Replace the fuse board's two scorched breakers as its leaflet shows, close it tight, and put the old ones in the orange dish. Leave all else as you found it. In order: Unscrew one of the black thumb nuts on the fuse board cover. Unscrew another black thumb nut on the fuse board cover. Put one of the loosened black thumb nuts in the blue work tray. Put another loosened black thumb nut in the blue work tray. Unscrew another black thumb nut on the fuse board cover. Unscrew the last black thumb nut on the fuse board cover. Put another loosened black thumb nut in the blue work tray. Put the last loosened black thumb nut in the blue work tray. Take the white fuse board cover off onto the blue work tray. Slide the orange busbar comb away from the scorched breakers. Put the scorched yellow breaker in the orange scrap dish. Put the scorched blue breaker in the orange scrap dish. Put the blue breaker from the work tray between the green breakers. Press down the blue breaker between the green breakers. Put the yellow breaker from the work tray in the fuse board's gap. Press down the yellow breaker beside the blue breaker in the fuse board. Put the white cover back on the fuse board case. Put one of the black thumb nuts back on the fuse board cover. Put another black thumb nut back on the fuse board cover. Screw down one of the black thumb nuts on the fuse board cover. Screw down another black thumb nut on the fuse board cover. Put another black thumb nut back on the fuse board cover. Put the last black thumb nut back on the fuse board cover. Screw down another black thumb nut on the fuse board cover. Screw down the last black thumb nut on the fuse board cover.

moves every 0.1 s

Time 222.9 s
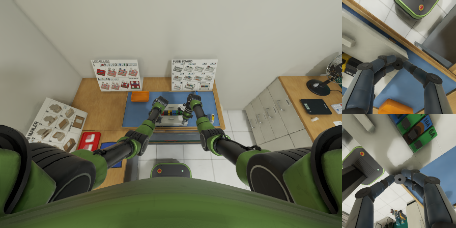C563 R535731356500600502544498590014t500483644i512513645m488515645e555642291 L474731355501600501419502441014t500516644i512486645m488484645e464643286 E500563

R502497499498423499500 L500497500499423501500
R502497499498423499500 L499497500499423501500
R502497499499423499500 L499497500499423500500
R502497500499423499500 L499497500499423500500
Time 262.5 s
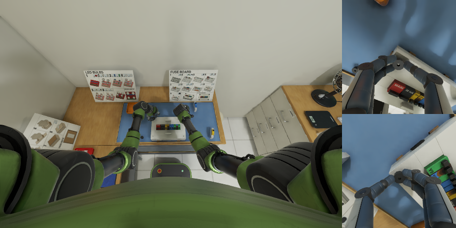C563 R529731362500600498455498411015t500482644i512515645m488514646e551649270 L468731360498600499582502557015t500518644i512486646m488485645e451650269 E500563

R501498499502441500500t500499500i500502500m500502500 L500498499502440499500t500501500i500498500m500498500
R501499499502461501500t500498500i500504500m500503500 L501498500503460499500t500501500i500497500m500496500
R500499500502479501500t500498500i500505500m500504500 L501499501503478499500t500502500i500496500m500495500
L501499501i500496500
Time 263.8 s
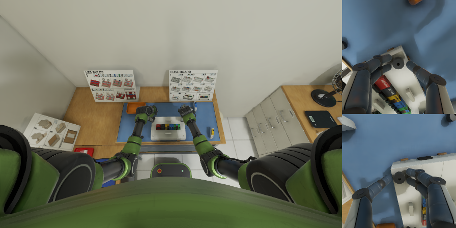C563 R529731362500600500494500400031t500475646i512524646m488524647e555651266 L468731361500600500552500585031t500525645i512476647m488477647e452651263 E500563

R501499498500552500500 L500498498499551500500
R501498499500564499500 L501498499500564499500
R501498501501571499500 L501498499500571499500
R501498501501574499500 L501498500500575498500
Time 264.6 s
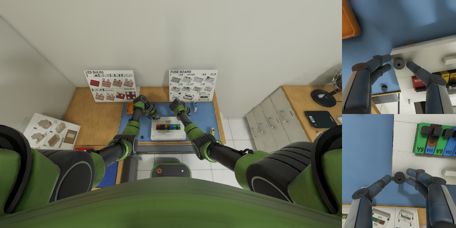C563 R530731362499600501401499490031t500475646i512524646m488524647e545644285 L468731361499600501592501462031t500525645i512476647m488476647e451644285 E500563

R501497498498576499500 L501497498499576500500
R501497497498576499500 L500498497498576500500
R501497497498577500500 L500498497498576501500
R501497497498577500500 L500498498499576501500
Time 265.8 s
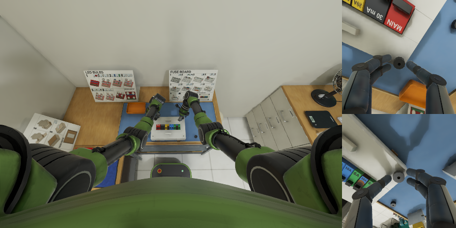C563 R529731362502600501570498571031t500475646i512524646m488524647e553639295 L468730361502600500405502470031t500525645i512476647m488476647e462642288 E500563

R499499498500577502500 L499499499501577501500
R499498499501577502500 L499499499501577501500
R499498499501576501500 L500499499502577501500
R499498500502576501500 L500499499502576501500
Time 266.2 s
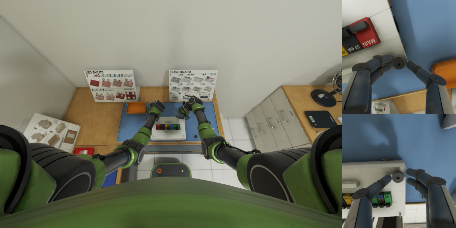C563 R529731362502600499600498498031t500475646i512524646m488524647e557647280 L468731361501600498413502549031t500525645i512476647m488476647e459648274 E500563

R499499500502574501500t500505500i500495500m500494500 L500499500502574500500t500496500i500505500m500505500
R499499501502570501500 L500499501502570500500
R499499501503564501500t500501500i500495500m500494500 L500499502502564499500t500496500i500505500m500505500
R499499502503547501500i500495500 L500499502503546499500t500501500i500502500m500502500
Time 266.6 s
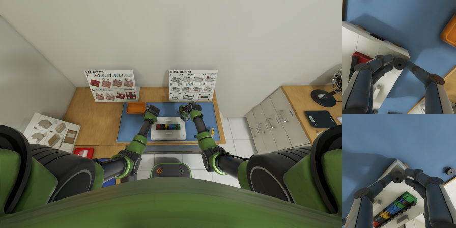C563 R530731362501600498571498429025t500477646i512519646m488518647e557650269 L468731361500600497471502596024t500522645i512480647m488481647e455651264 E500563

Rt500509497i500495499m500494498 L500499502503527499500t500491497i500506498m500506498
R499499501t500521491i500488495m500486494 Lt500476490i500518493m500518493
Rt500531485i500480491m500478490 Lt500466480i500527487m500527487
Rt500524488i500485493m500481491 Lt500470483m500524488
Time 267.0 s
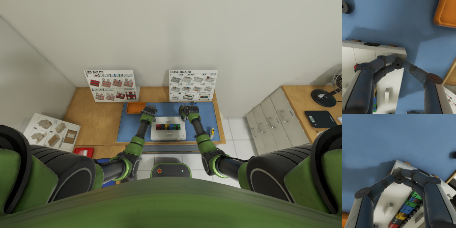C563 R529731362500600500552500415014t500483644i512514645m488515646e557651266 L468731361500600500494500600014t500516643i512484645m488485645e454651262 E500563

Rt500522490i500486494m500481492 Lt500473485i500524489m500523489
Rt500520492i500487495m500482493 Lt500475486m500522490
Rt500516494i500491497m500486495 Lt500475487i500523490m500521491
Rt500518493i500489496m500484494 Lt500477489i500522491m500520492
R500499498500492500500t500521491i500487495m500482493 L500498498500492500500t500482492i500517493m500515494
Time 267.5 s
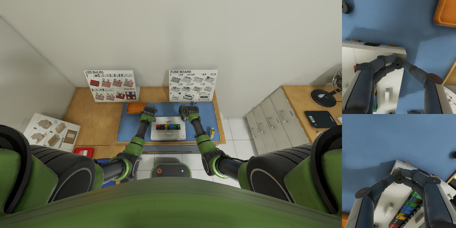C563 R529731362500600500552500415014t500483644i512514645m488515646e557651266 L468731361500600500494500600013t500516643i512484645m488485645e454651261 E500563

R501498497500475500500t500520491i500488495m500483493 L500498498500475500500t500484493i500515494m500513495
R500498497500458500500t500519491m500484493 L500498498500458500500t500484493
R500498497500442500500t500518492i500490496m500485494 L500498498501442500500t500481492i500516494m500515494
R500498497500433501500 L499497498501433501500t500479490i500518493m500516493
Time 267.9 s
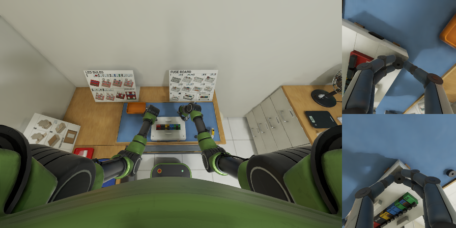C563 R529731362502600500583498444014t500482644i512513645m488514646e558650269 L468731361501600499453502588014t500517644i512485645m488486645e455651263 E500563

R500498497500427501500 L499497498501427502500t500476488i500519492m500518492
R500498497500424502500 L499497498501424502500t500476489i500518492
R501498497500423502500 L500497498501423502500t500477489m500517493
R501498496499423501500 L500497498500423502500t500478490i500517493
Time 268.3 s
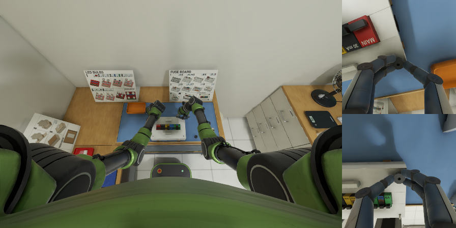C563 R529731362501600501598498520014t500482644i512513645m488514646e557646281 L468731360502600500404501528014t500517643i512485645m488486645e460648275 E500563

R501498496499423501500 L500497498500424502500
R501498496498423500500 L500497498499424501500
R502497497498423500500 L500497498499424501500t500479490m500516493
R502497497498423500500 L501497498499424500500
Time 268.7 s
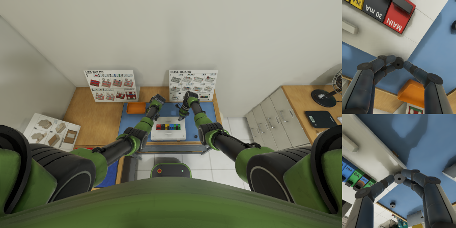C563 R529731362501600502552498585014t500483644i512513645m488514646e553639296 L468731360501600501414501449014t500517643i512485645m488486645e463641289 E500563

R502497497498423500500 L501497498499423500500
R502497497498424499500 L501497498498423500500t500479491i500516493m500515494
R503497497498423499500 L501497498498423500500
R503497498499423499500 L501497498498424500500t500480491m500514494
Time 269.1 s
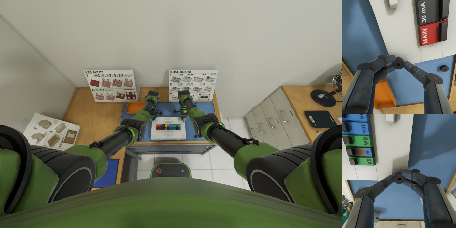C563 R529731361499600501473498596014t500483644i512514645m488515646e546632305 L468731360500600501478501402014t500517644i512485645m488486645e461636299 E500563

R503497498499424499500 L501497499499424499500
R503497498499424498500 L502497499499424499500
R502498498500424498500 L502497499500423499500
R502498499500424498500 L502497499500423499500
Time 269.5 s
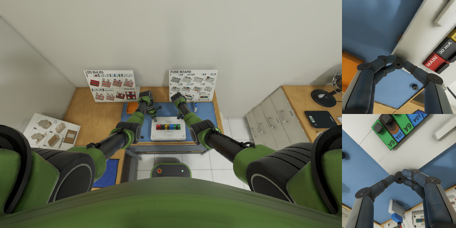C563 R530731361499600500412499547014t500483644i512514645m488515646e543636298 L468731360499600500556501417014t500517644i512485645m488486645e455638297 E500563

R502498499500424499500 L501498499500423499500
R502498499500424499500t500515494i500490496m500485494 L501498499500423498500
R501498499501424499500t500517493i500488495m500483492 L501498500501423498500
R501498499501424499500 L501498500501423499500
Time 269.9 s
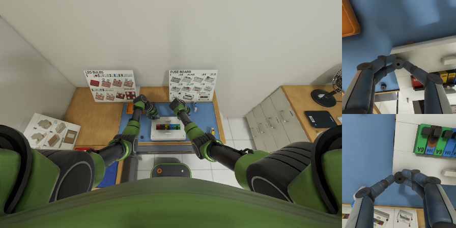C563 R530730362499600499405498468014t500483644i512514645m488515646e546644284 L468730360499600499599501484014t500517644i512485645m488486645e451645284 E500563

R500498499501424499500 L501498500501423499500
R500499499502424499500 L501498500502423499500
R500499499502427500500t500518492i500488495m500482492 L501499500502426499500
R500500499502431500500t500519492i500487495 L500499500502430499500
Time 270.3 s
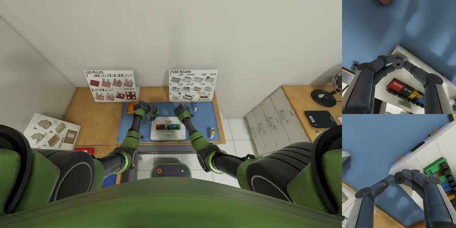C563 R529730362500600498458498409014t500483644i512514645m488515646e552649271 L468730361499600498580502560014t500517644i512485645m488486645e451650269 E500563

R500498499502445500500 L500497500503444499500
R500495500502464500500i500488495 L501494500503464499500
R500494499 L501493500
hold
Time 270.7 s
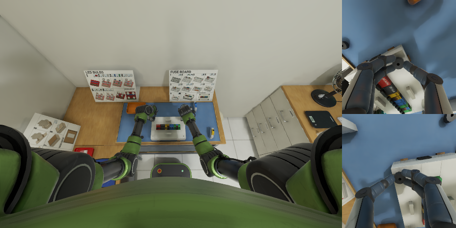C563 R530729362501600500496500400014t500483644i512513645m488515646e555651266 L468729361501600500551500586014t500517644i512485645m488486645e452651263 E500563

Rt500513495i500492497m500486494 L500497500
R500499499500500501500t500512496i500494498m500487495
hold
hold
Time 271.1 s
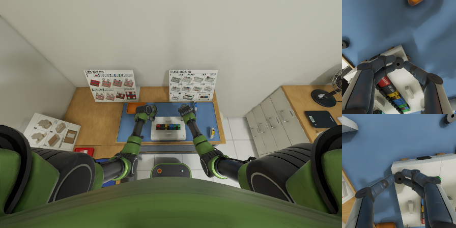C563 R530729362500600500497500400015t500483644i512514645m488515646e555651265 L468729361500600500550500587014t500516643i512485645m488486645e452651262 E500563

hold
hold
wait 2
Rt500511496m500488496
hold
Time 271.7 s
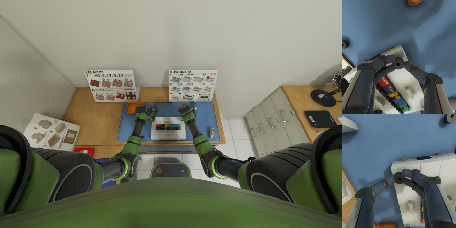C563 R530729362500600500497500400015t500483644i512514645m488515646e555651265 L468729361500600500550500587014t500516643i512485645m488486645e452651262 E500563

hold
R503490499i500494498m500488495 L498489497500506500500
R509483499500502500500 L495481494500514500500
R524485499500505500500 L488481489499531501500
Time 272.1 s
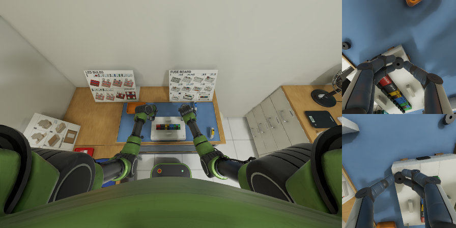C563 R530727362500600500496500400015t500483644i512514645m488515646e556651264 L468727361500600500554500584014t500516643i512485645m488486645e452652261 E500563

R538495499500508500500 L482488484498547502500
R542511500500509500500 L478495481498559502500
R538526500500508500500 L476498480498565502500
R526537500500506500500 L476499480498568503500
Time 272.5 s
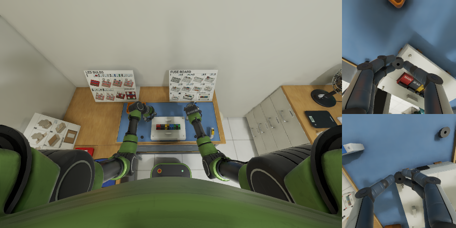C563 R542728363500600500488500401015t500483644i512514645m488515646e558651264 L462724356497600499590503544014t500516643i512485645m488486645e450651264 E500563

R514542500 L475499479499569504500
R506541499 L475499478500569506500
R502536499t500513495i500492497m500486494 L475500477501568507500
R501529498t500515494i500490496m500485493 L475500477502568509500
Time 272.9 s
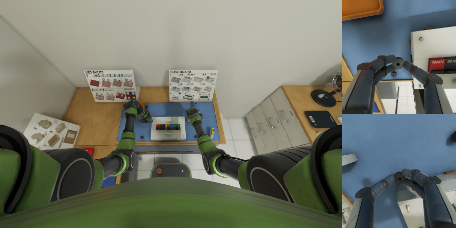C563 R545741363500600499485499401015t500483644i512514645m488515646e557651267 L454724349491600504596510473014t500516643i512485645m488486645e449651266 E500563

R500522498t500512495i500492497m500488495 L475500476504568509500
R500514498t500504499i500498499m500496499 L474500476506568509500
Rt500499500i500501500m500501500 L474500475507568508500
Rt500498500i500502500m500502500 L473500475506569506500
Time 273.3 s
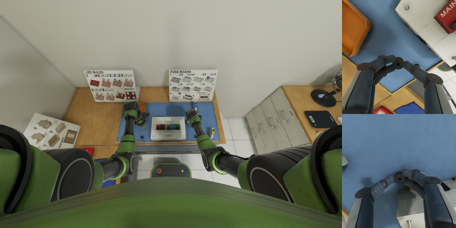C563 R545747363500600500485500401017t500482644i512515645m488516646e557650270 L446724343490598519552521417014t500516643i512485645m488486645e449652262 E500563

Rt500497500i500503500m500503500 L473500475503569504500
Rt500496500i500505500m500504500 L472500477498570503500
Rt500493501i500509501m500507501 L472500477493569503500
Rt500496501i500507501m500506500 L473500478490569505500
